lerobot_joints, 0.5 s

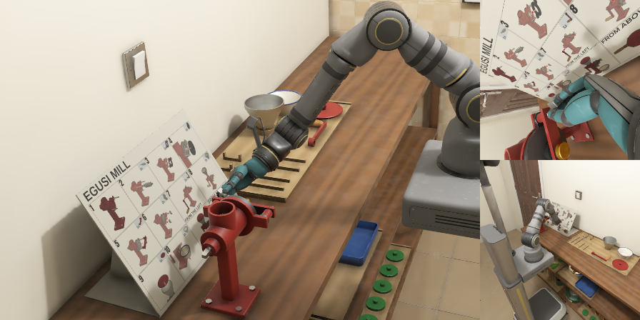R joints -19 41 2 104 117 41 -10, 524 332 178, 5 100 5, 63 0 -78, 6, tips 13 30 104, 17 47 105, 3 50 105. Torso joints 583. Base. Camera -59 1409 909, 39 -79 -47, -91 -41 -8
{"j1.pos": -19.0, "j2.pos": 41.3, "j3.pos": 2.2, "j4.pos": 103.7, "j5.pos": 116.8, "j6.pos": 41.3, "j7.pos": -10.3, "grip.pos": 8, "thumb_x.pos": 13.0, "thumb_y.pos": 29.8, "thumb_z.pos": 104.4, "index_x.pos": 17.5, "index_y.pos": 47.4, "index_z.pos": 105.0, "middle_x.pos": 3.1, "middle_y.pos": 49.8, "middle_z.pos": 105.4, "t1.pos": 583.4, "forward.pos": 0.0, "left.pos": 0.0, "turn_left.pos": 0.0}

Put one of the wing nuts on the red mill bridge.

{"j1.pos": -19.1, "j2.pos": 41.2, "j3.pos": 2.4, "j4.pos": 103.5, "j5.pos": 116.7, "j6.pos": 41.0, "j7.pos": -10.0, "grip.pos": 0, "thumb_x.pos": 13.1, "thumb_y.pos": 37.4, "thumb_z.pos": 101.4, "index_x.pos": 17.7, "index_y.pos": 43.6, "index_z.pos": 103.3, "middle_x.pos": 4.0, "middle_y.pos": 45.9, "middle_z.pos": 103.5, "t1.pos": 583.4, "forward.pos": 0.0, "left.pos": -0.2, "turn_left.pos": 0.0}
